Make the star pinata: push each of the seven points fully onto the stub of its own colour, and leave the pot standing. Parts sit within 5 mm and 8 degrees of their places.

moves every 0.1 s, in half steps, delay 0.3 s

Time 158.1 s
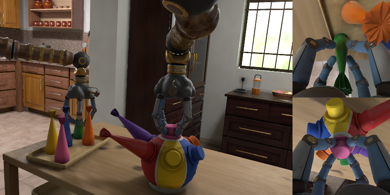C511 R526563461500600500443500582042t500469679i532500679m500531679r467500679e515471359 L427590556499600499520500402043t500531679i531500679m500468679r470500679e336499507

Rt500519492i474500487m500473487r522500488 Lt500497499i495500498m500505498r505500498
Rt500529485i461500476m500460476r536500476 Lt500493496i487500494m500512494r513500494
Rt500530482i458500472m500457471r540500473 Lt500489493i480500490m500519490r520500490
Rt500526486i464500478m501462477r534500479 L498496496t500487493i479500489m500520489r521500489
R498488496t500525486 L498484496
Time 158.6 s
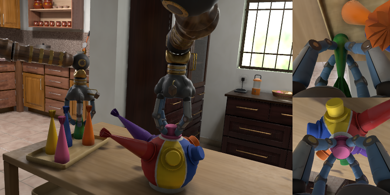C511 R526563461500600500443500582039t500471679i530500679m500530679r471500679e515471359 L427591557500600500520500402034t500525680i527500680m500472680r473500680e337500507

R497478497 L500468497
R491474495503494500500t500528484i461500475m501459474r537500476 L500442497e495478519
R490472494503486500500t500529482i459500472m501457471r539500474 L497418497
R491474495500476500500e508478506 L497400495
R495468496500466500500 L497392495
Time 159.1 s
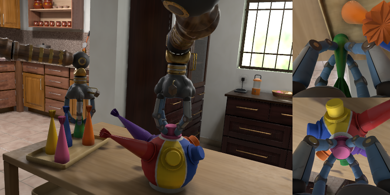C511 R526563461500600499443500582038t500472678i529500679m499529679r471500678e516471359 L427589557500600500520500402031t500525678i525500679m500474679r475500679e336499507

R498470499500454500500 L499390494498500499500
R500480497500446500500 L504392493497500497500
R498488496500442500500 L510396482492500491500
R498488496500442500500e504484511 L518400469488500483500
R498484496502442501500e505482509 L531418448486500476500
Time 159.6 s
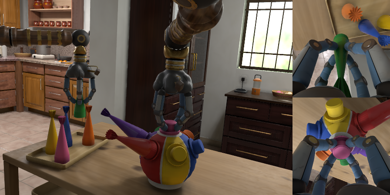C511 R524559461500600500423500563037t500472678i529500679m499529679r472500678e518467358 L427562556501600501520500402031t500525678i525500679m500474679r475500679e330491512

R498484496502446501500e504484511 L542440431483500470500
R500484497501452498500e503486513 L551468417480500468500
R500486497501460498500e503488513 L556490411479502466500
R495492496500472500500e500494513 L556510411481502466500
R494498495500484500500e497500510 L556522414481500466500
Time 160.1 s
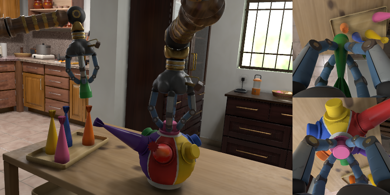C511 R524560461499600500401499513037t500472678i529500679m500529679r472500678e519464358 L434538546518598491519487403031t500525678i525500679m500474679r475500679e327491511

R495500496e495504512 L555530416481500466500
R497512497500498500500t500523488i468500481m500466480r530500482e494502513 L552536416481500466500i480498489r519501489
R498508496t500508497i488500495m500488495r511500495 L552542416480500468500e520562410
R497498495500500500500t500499500i501500500m500501500r500501500 L552546419480500468500e523554410
R495500493i501500500r499500500 L553550421481500466500e526550410
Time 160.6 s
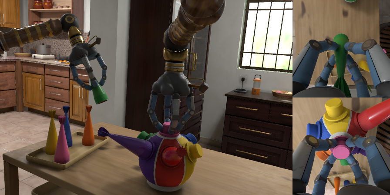C511 R524561461500600500401500490037t500472678i529500679m500529679r472500678e519464359 L450540525545586476512467406031t500525678i525500679m500474679r475500679e329509491

Rt500499499i502500500m501502500r499501499 L551552423483500467500e526542415
Rt500499499i503500500m501503500r500501499 L552552426485500472500e526532431
Rt500496499i506500500m501507500r497501499 L550552427487500478500e525522448
Rt500489499i511500500m500511500r491501499 L544548438492500485500e524516468
Rt500482499i515500500m500515500r483501499 L537538450e521512481
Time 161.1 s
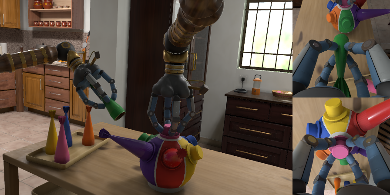C511 R524563461500600500401500489043t500468679i530500679m499530679r467499679e519464360 L467554500571559461497448415031t500524678i525500679m500474679r475500679e334524465

Rt500484500i516500500m500516500r481500499 L524524465498500499500e519508490
Rr488500500 L515514479e517504496
Rr496499501
hold
hold
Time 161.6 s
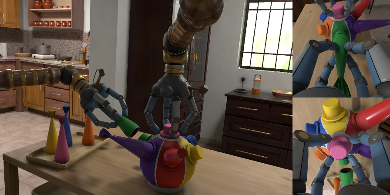C511 R524563461500600500401500489074t500451678i545500679m500545679r452501678e518464360 L480565486577547457490443419031t500524678i525500679m500474679r475500679e339528456

L498498496
hold
R500500497t500502500i499500500m500498500r502500500 L500498497
R503510503i495500499m500495499r505500499 L504498498
R505520507t500509498i486500496m500486496r514500496 L508500496
R505514504t500501500i497500499m500497499r503500499 L511500496501500498500
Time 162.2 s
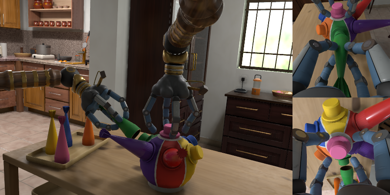C511 R524563461500600500401500489084t500448679i551500679m500552679r448500679e518464360 L480566484577547457490443419031t500524678i525500679m500474679r475500679e339528456

R503504500i503500501m500503501r497500501 L511502496
R500500497m500507502 L511504493
R498504496 L511504491
R498506496 L511504491
R498508496 L511504491
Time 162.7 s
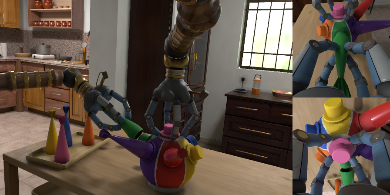C511 R525567462500600500401500489074t500452678i545500677m500545678r455500678e517466362 L483567485577547458490443418031t500524678i525500679m500474679r475500679e342528455

R498510499 L513506490
R497514497 L516510487
R497516497 L520512485
R497518497i499501500 L521512484
R496518499r501502500 L521510484
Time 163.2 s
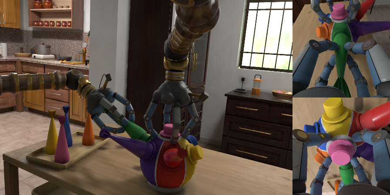C511 R525568462500600500401500489080t500450678i550500679m500550679r450500679e516467362 L486569483577547458490443418031t500524678i525500679m500474679r475500679e345529454

R493518499m500499500r502502500 L520508485
R490518499t500504499i492501499m499492498r508501498 L516504487
R490516499t500505499m499492498 L512500489
R490516499
hold
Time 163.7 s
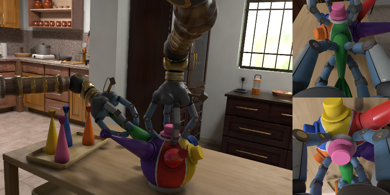C511 R525569462500600499401500489081t500450679i552498678m501550679r450499679e516467364 L491571480578547458490443418031t500524678i525500679m500474679r475500679e349530452

hold
R494516498t500505499i491504498m499495499r505502499 L506500492t500494497i490499495m500510496r510500496
R498516496t500502499i495504499m499500500r501502500 L505500494t500501500i499500500m500501500r501500500
R501514496t500498500i499504500m499504501r496501501 L501500496i501500500m500499500r499500500
R502512494t500497500i500503500m499505501r495501501 L498498496t500501500i501500500m500498500r499500500
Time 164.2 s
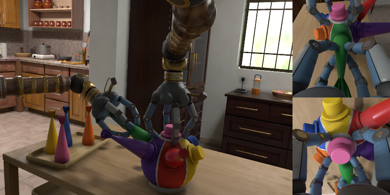C511 R525569462501600499401501489078t500449679i553496679m501548678r452498678e515467364 L491571480578547458490443418031t500524678i525499679m499474679r475500679e350531452

R501506496t500496501i501503501m499506501r494500501 Lt500502499i502500499m500498499r498500499
R499496494t500496501 L498498499t500503500i502500500m500498500r497500500
R499480494m500503501 L490494502t500510500i509500500m500491500r491500500
R499466494t500499500m500501500r500501500e511480493 L482488506t500508500m500493500e487496510
R498466496t500501500i499500500m500499500 L467478511t500506500r494500500
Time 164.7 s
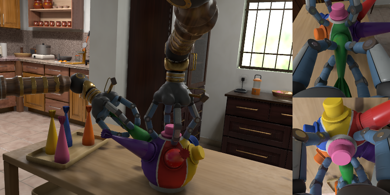C511 R526569462500600499401500489087t500447679i554500678m500553679r447500679e516467364 L491571480577547458490443418036t500527678i528500679m500471679r472500679e350531452

R500476497r501500500 L454470521i502500500r498500500
R497488497500506500500 L436462533
R498496499500514500500i500499500 L424454541
R500498497500524500500 L419452547e451482519
R500498497500534500500t500503500i497500500m500497500r502500500 L423456548502502504500e458480525
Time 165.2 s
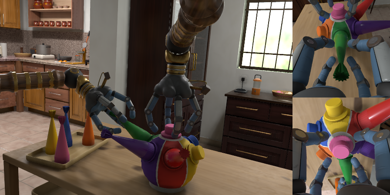C511 R526563462500600500401500490088t500446679i554501679m500554679r446500679e518464361 L483566485577547458490443418052t500536678i536500679m500464679r464500679e343529455

R500500497502546501500t500506500i494500500m500495500r508500500 L437472554510504513500e481482539
R498500496502554501500m500495500r505500500 L454486558516508521500e498482556
R501500496500558500500t500506500i494500500m500495500r505500500 L468494554519508527500e505480569
R501498498500558500500t500505500i494500500m500495500r505500500 L474496546521508531500e504474576
R497500497500558500500t500501500i499500500m500498500r501500500 L477498543523508529500e503468578
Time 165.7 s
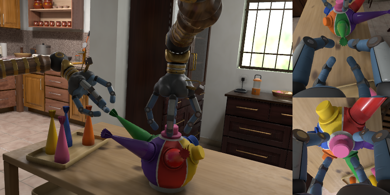C511 R525563462500600500403500522081t500450679i550500679m500551679r450500679e517465361 L463556499573555459493447416052t500536678i536500679m500464679r464500679e330523461

R497498497500556500500t500508498i489500497m500489497r511500497 L477496543521508528500
R498498496500548500500t500501500i499500500m500498500r502500500 L475496542521508528500
R498498496500538500500t500506498i492500498m500493498r507500498 L477498540523506529500
R498498496500526500500t500497501i503500501m500502501r497500502 L478498542524506528500
R500498497500516500500 L478498545524508528500
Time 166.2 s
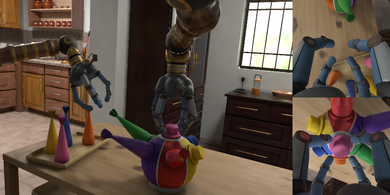C511 R526563462500600500429500570065t500458678i542500678m500543678r458500678e516469360 L455557513551579467498463407052t500536678i536500679m500464679r464500679e329516481

R500500497500508500500t500497501 L477500543523508529500
L477500543523508529500
L477498540521508528500
L478498539521506528500
L480498533519506524500
